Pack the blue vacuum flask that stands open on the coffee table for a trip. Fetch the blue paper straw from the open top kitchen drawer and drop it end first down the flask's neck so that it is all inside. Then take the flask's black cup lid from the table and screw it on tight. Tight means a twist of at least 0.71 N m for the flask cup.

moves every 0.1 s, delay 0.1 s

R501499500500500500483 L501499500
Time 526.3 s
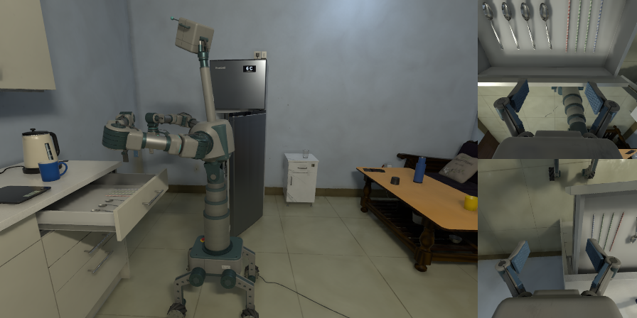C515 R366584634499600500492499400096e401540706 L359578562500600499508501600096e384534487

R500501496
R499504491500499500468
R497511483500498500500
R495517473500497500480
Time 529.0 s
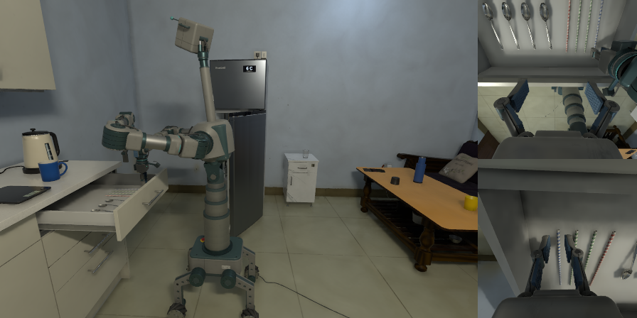C515 R358626599500600500503500400026e382560675 L359578562500600499508501600096e384534487

R501500501
R500502500500501500500
R500504500
R500505500
R501505500
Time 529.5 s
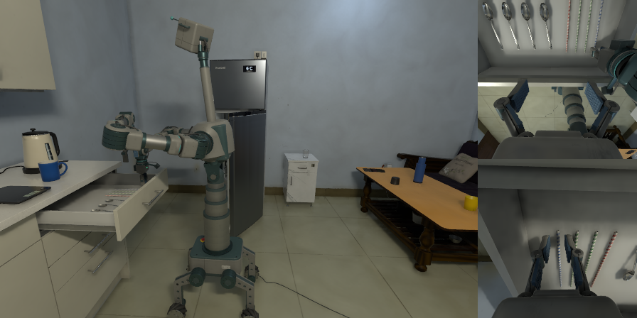C515 R358628599500600500502500400026e382561675 L359578562500600499508501600096e384534487

R501504500
R501504501
R501504501
R501504501
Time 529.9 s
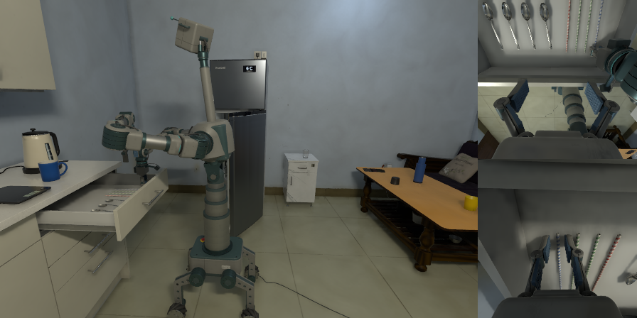C515 R358630599500600500502500400026e382562674 L359578562500600499508501600096e384534487

R501504500
R501504500
R501498501
hold
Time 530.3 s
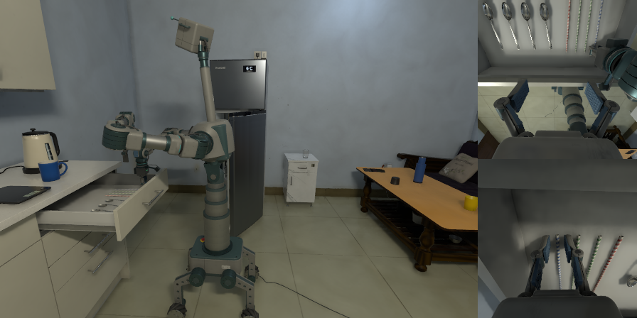C515 R358632598500600500502500400026e382563674 L360578562500600499508501600096e384534487

R501499501
hold
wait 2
R501499501500500500480
hold
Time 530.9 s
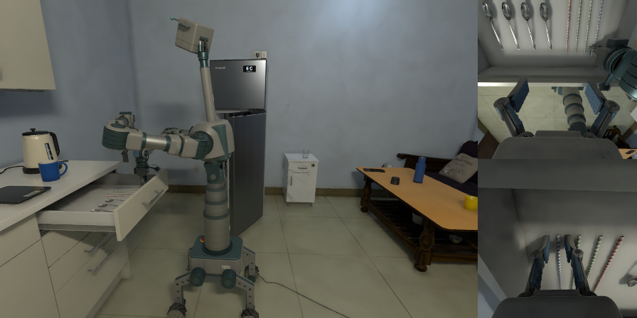C515 R358632599500600500502500400026e382563674 L359578562500600499508501600096e384534487

R501498501
hold
hold
R501495500
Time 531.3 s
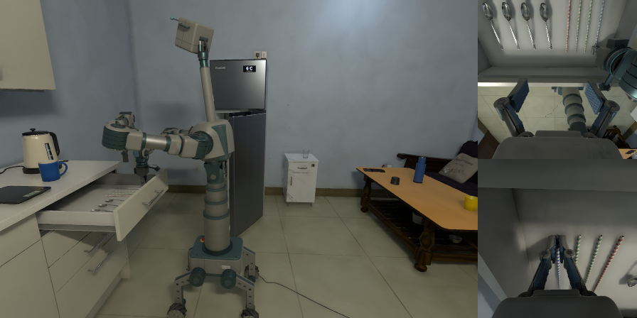C515 R358631599500600500502500400005e382563674 L359578562500600499508501600096e384534487

R501491500500500500497
R501483501
R501474501
R502464502
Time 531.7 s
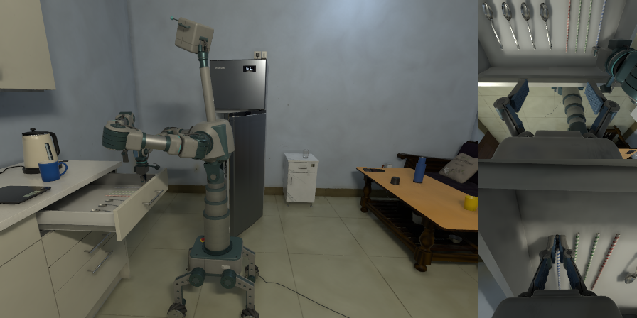C515 R358628599500600500502500400004e382561674 L359578562500600499508501600096e384534487

R503456503
R505451504
R506450504
R507450505
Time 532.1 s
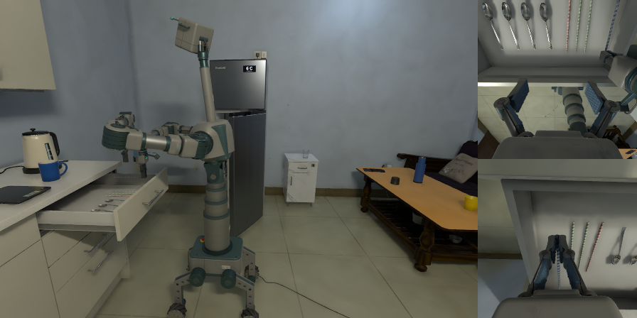C515 R359610600500600500502500400004e382552677 L359578562500600499508501600096e384534487

R507452506
R507458506
R507465506
R506475505
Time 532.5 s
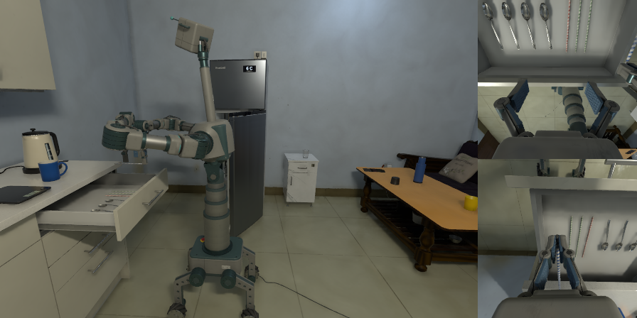C515 R361590602500600500502500400004e384542679 L359578562500600499508501600096e384534487

R504484503
R502491502
hold
hold
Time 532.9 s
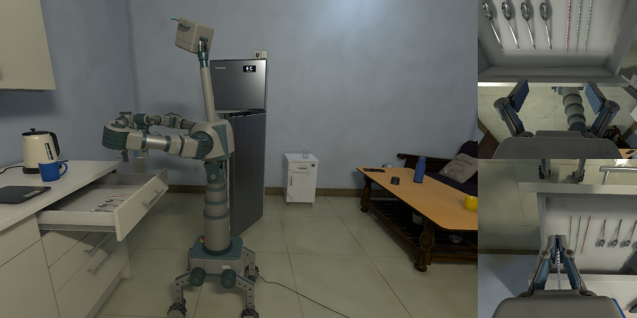C515 R363583603500600500502500400004e385538680 L359578562500600499508501600096e384534487

hold
B498500502
B494501508
B488502515
